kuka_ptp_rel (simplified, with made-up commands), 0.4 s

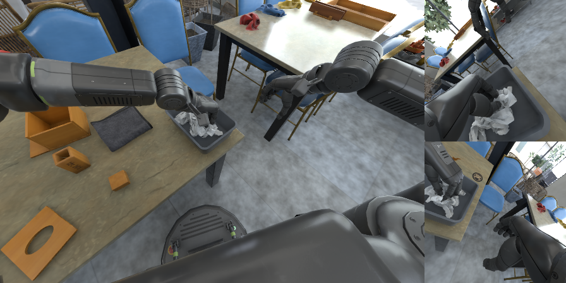R joints 86 89 -68 130 77 -65 33, 416 -330 150, 0 0 -100, 98 21 0, 68, tips 15 5 125, 21 88 125, 4 88 125, -13 89 122, -27 90 109. L joints 111 12 -110 100 82 -38 30, 450 -112 80, 0 0 -100, -42 91 0, 0, tips 15 -42 124, 21 -55 126, 4 -52 126, -14 -56 123, -30 -57 111. Torso joints 192. Base. Camera 138 -24 499, 48 -17 -86, -27 -96 4

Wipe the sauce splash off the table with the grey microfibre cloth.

R: PTP_REL {A1 0.18, A2 0.05, A3 0.17, A4 0.06, A5 0.20, A6 -0.18, A7 -0.03}
R: GRIP(68.4)
L: PTP_REL {A1 2.39, A2 0.41, A3 0.09, A4 0.86, A5 1.46, A6 -0.25, A7 0.50}
L: GRIP(68.8)
L: SET_thumb({thumb_x -0.5, thumb_y 32.8, thumb_z 1.2})
L: SET_index({index_x -0.7, index_y -24.4, index_z -0.8})
L: SET_middle({middle_x 0.2, middle_y -19.4, middle_z -2.2})
L: SET_ring({ring_x 2.0, ring_y -17.1, ring_z -2.3})
L: SET_little({little_x 3.4, little_y -21.0, little_z -3.7})
SET_torso({t1 -1.0})
